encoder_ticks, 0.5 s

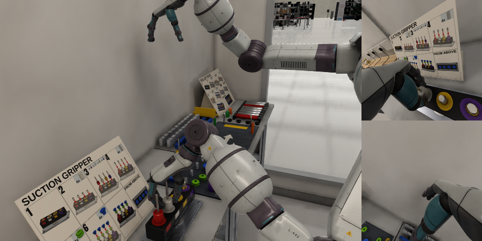R joints 97 11 -34 76 33 -111 31, 837 -53 582, 0 0 -100, 100 0 0, 119, tips 21 -14 152, 30 130 154, 6 130 155. L joints 28 36 -10 117 10 -103 55, 627 392 114, -1 0 -100, -75 -66 1, 25, tips 22 -34 153, 34 -79 155, 9 -78 155. Torso joints 543. Base. Camera 262 1032 670, 40 -84 -36, -91 -42 -4
3148,2168,1658,2909,2426,790,2405,119,21,-14,152,30,130,154,6,130,155,2372,2456,1938,3384,2158,876,2670,25,22,-34,153,34,-79,155,9,-78,155,543,0,0,2048

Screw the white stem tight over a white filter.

3148,2169,1658,2908,2426,791,2405,119,21,-14,152,30,130,154,6,130,155,2318,2608,1985,3334,2603,1196,2153,6,24,-64,143,32,-64,150,8,-65,148,543,0,0,2048
